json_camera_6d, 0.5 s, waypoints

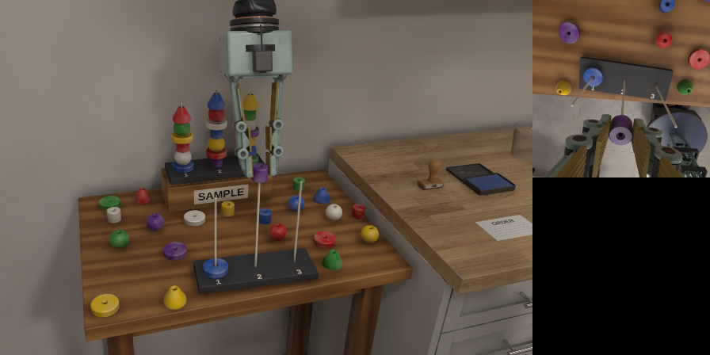R -13 -28 1019, 3 98 19, 97 -8 24, 31. Base. Camera 720, 5 -88 -47
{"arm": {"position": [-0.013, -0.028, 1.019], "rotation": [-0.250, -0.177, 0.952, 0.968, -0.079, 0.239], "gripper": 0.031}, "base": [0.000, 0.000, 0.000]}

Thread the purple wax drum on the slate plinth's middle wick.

{"arm": {"position": [-0.017, 0.051, 1.062], "rotation": [-0.250, -0.177, 0.952, 0.968, -0.078, 0.239], "gripper": 0.025}, "base": [0.000, 0.000, 0.000]}
